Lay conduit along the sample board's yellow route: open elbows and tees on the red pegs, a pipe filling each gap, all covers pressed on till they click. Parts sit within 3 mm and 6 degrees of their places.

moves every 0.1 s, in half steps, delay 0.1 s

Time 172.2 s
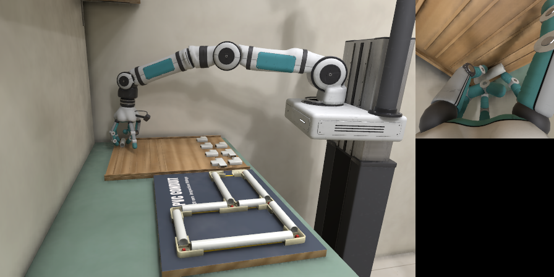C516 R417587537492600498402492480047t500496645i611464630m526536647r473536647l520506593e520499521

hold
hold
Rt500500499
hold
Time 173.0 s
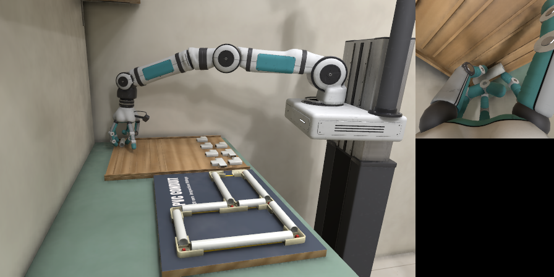C516 R417588536492600498402492479045t500495644i611464630m525535647r474535647l520506593e520500521

Rm495493499r505493499
Rt500501501m496494499r505494499
Rm494492498r506492498
Rt500504500m493490497r507491497
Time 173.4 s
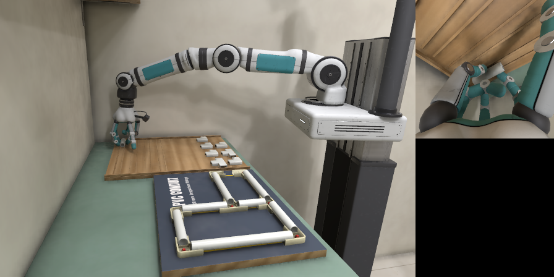C516 R417587536492600498402492479032t500494645i611464630m519527647r481527647l520506593e520500521

Rm493489497r507490496
Rt500506497m494489496r505489495
Rt500507495m496489495r502489495
Rt500508492m498490495r500490495
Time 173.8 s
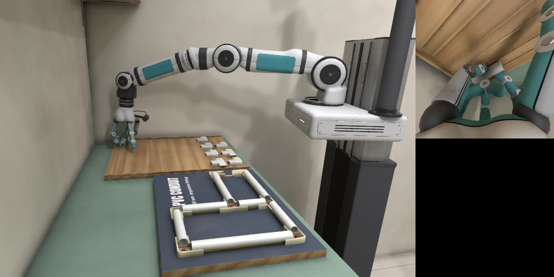C516 R416587536492600498402492479028t500493647i611464630m516525647r484525647l520506593e520500521

R506500502
hold
R506496502
R504484502
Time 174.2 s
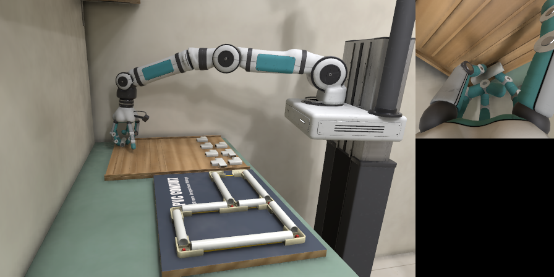C516 R416587536492600498402492479028t500493644i611464630m516525646r483524645l520506593e520500521

R506468500
R519448489500506500500m503501501r499502502
R534438476502514500500m505501502r498504503
R547450463504520500500m506501502r498503503
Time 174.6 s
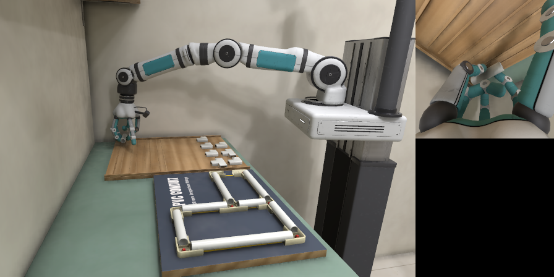C516 R418581536492600499402492481028t500493644i611464630m516525646r483524645l520506593e521493521

R559476456504524498500t500505497m506498501r497500502
R563488452504526498500t500503499m503495499r497495500
R574492443504532500500m500492497r498490497
R587496434506538502500
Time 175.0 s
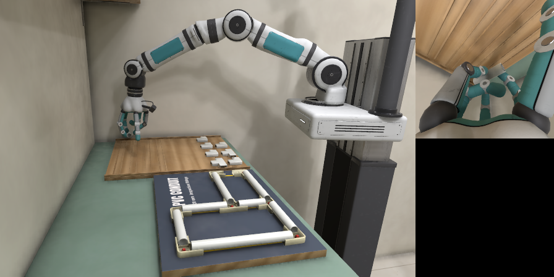C516 R430575526492600503400492499033t500497642i611464630m522528648r481529649l520506593e528471515

R593496428506540502500
R593498426506540502500m494498498r504497497
R593498428506540502500t500504498m491497498r506496496
R593498430506540502500t500504499m489495497r508496496
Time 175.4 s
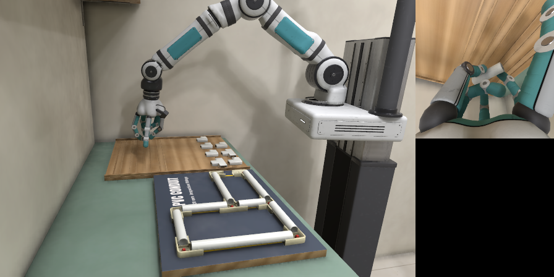C516 R449574511491599510405489528032t500494644i611464630m521526647r480526647l520506593e539453506

R593498430506540504500m490493497r508494496
R593498430506540504500m495491497r506493497
R593498430504542504500t500504498m502491498r502492499
R591500430504542506500
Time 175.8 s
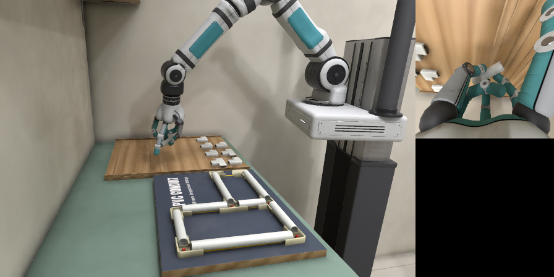C516 R470574495492598518418484554026t500493646i611464630m511525646r487525645l520506593e549443497

R591500430505540508500
R593498428505540508500
R593498428505540508500
R593498430505540508500
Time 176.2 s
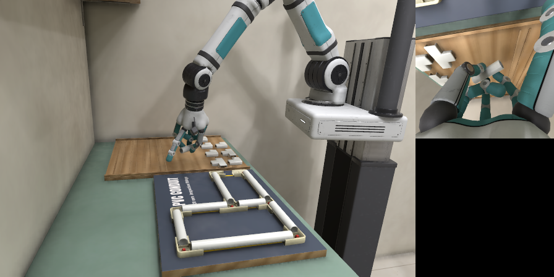C516 R490574480492597524440476576025t500491647i611464630m513522646r487523646l520506593e559438489

R593498430505540510500
R589500432505540510500
R578510443505534508500
R561520454503526508500
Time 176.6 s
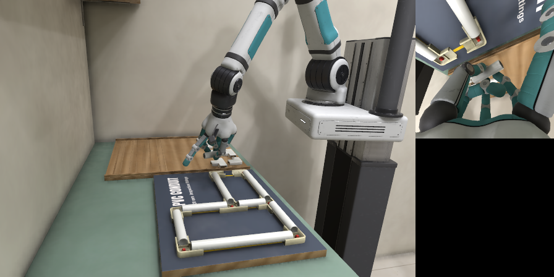C516 R511574464492595531467468589025t500491647i611464630m513522646r487523646l520506593e568435481

R538532471502516506500
R521538487500508502500
R508526497
hold
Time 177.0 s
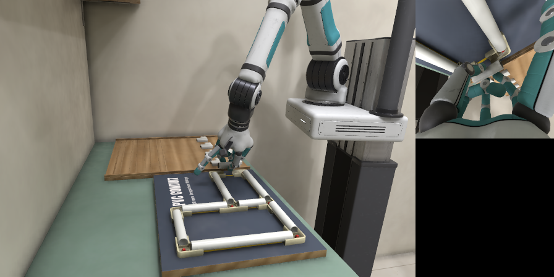C516 R520581457492594534481465592025t500491647i611464630m513522645r487523646l520506593e568438473

R502498502
hold
hold
hold
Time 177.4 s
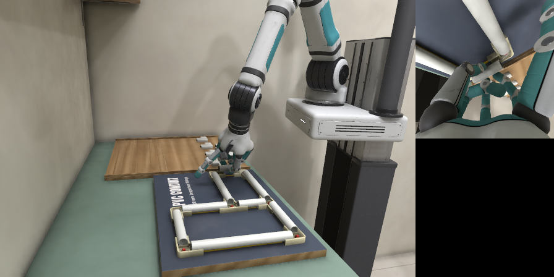C516 R520582457493594534481465592025t500491647i611464630m513522645r487523646l520506593e568438473

hold
R500498504
hold
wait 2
R504502500501506492500
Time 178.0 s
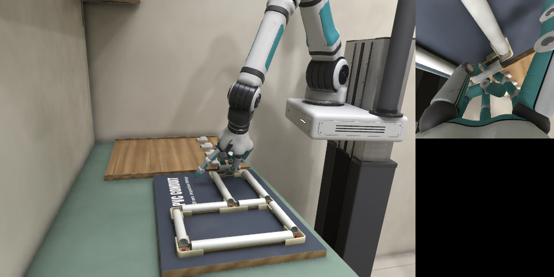C516 R520582457493594534481465592025t500491647i611464630m513522645r487523646l520506593e567438473

R504506500503510484500
R502506502503506488500
R500506502
R498504502
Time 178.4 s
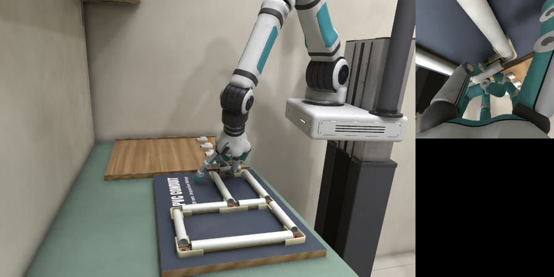C516 R520584457501593536482465592025t500491647i611464630m513522645r487523646l520506593e564441472

R496502502500500502500
R498500500500500504500
R502500500498500506500
R506500502497500508500
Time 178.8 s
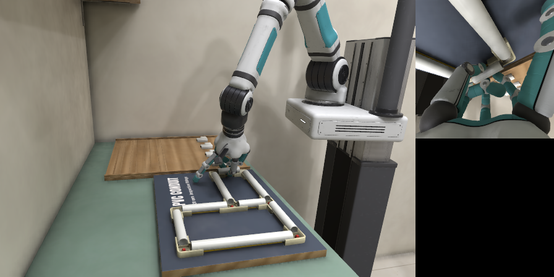C516 R519584457499594535483465592025t500491647i611464630m513522645r487523646l520506593e564441471

R506500504497498510500
R504500502499498508500
hold
hold
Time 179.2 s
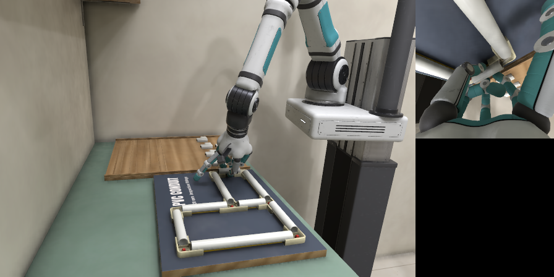C516 R520585457494594534484465592025t500491647i611464630m513522645r487523646l520506593e565440472

hold
Rt500490499m505506499r495506499
hold
Rt500489499m504506498r496506498
Rt500496500m506509500r493508500
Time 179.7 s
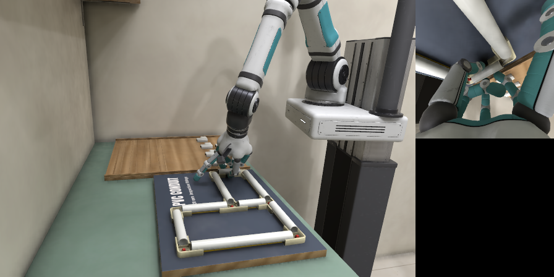C516 R520585457494594535484465592034t500485646i611464630m516525645r485526645l520506593e565440471

Rt500501502m508510502r492510502
Rt500507502r493508502
Rt500510500
Rt500510500
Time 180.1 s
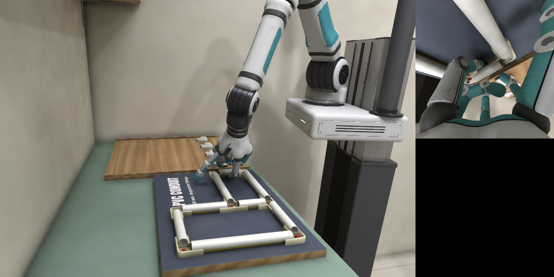C516 R520585457494594534484465592052t500484647i611464630m524535646r477536646l520506593e565440472

Rt500502500
Rt500496500
Rt500489499
Rt500493499r499500500
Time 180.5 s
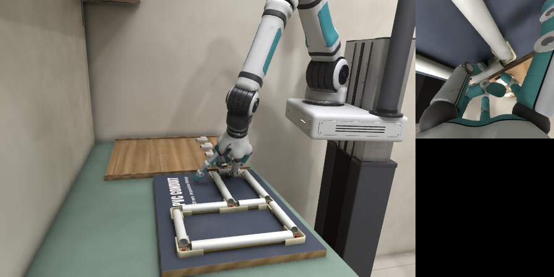C516 R520585457494594535484465592050t500490647i611464630m525537646r476537646l520506593e565440471

Rt500498500m501500500r499499501
R502496500t500502501r499499501
R502484496t500505501
R504472498498498500500t500503500
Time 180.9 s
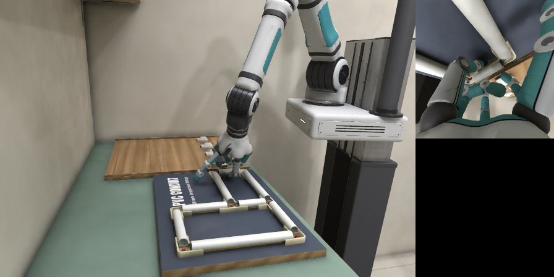C516 R520585457494594535484465592054t500484647i611464630m526537646r475537646l520506593e565440472

R505458518496488496500t500501500r499500500
R505452544495472490500t500499500
R509464567493456483500
R513480579491442479500
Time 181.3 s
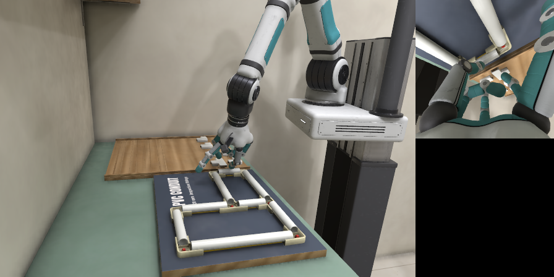C516 R520577460494595532473468591053t500487647i611464630m526537646r474536647l520506593e571435478

R512490581489438481500
R513496577489438483500
R513498575489440483500
R511498571491442487500
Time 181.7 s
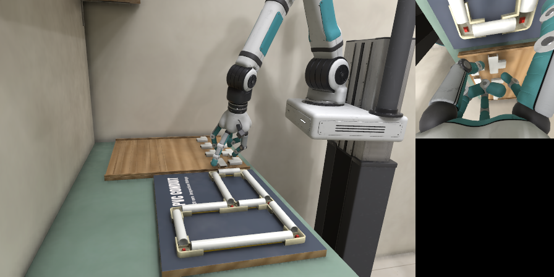C516 R523574477496598522432481571053t500486647i611464630m526537646r474537647l520506593e576429491

R509498569491444489500
R511498567491446489500
R512500565491448491500
R510498563490450493500
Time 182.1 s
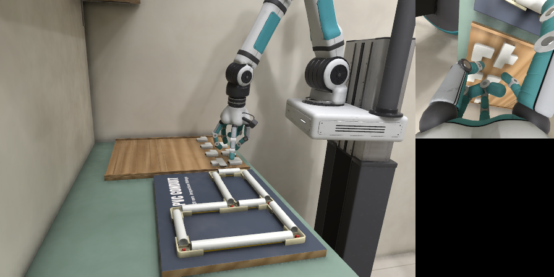C516 R525574492498599512407494537053t500486647i611464630m526537646r474537647l520506593e579426499

R510498563490450495500
R510504561490450495500
R510514561492450495500
R507526549494460498500
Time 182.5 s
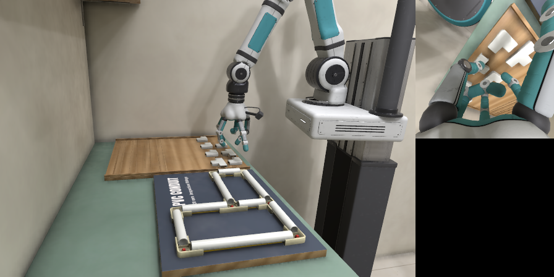C516 R527575506499600503400499500053t500486647i611464630m526537646r474537647l520506593e581426506

R504534528496476500500
R503526512498490500500
R504510504
hold
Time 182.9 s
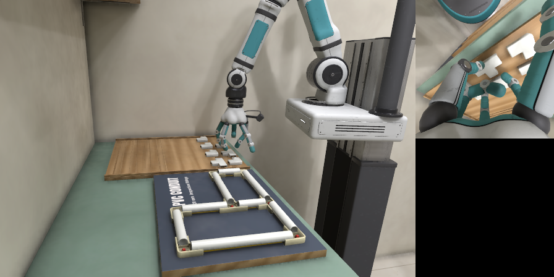C516 R528581513500600499402500480053t500486647i611464630m526537646r474537647l520506593e574428509

hold
Rt500498500m499498501r501498500
Rt500496499
Rm499498500
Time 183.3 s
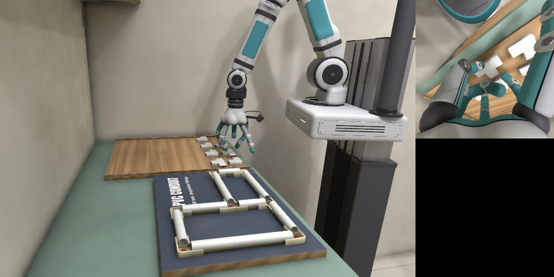C516 R528581513500600500402500480053t500486647i611464630m526536646r474536647l520506593e574428509

Rt500497500
hold
hold
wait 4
R500510502
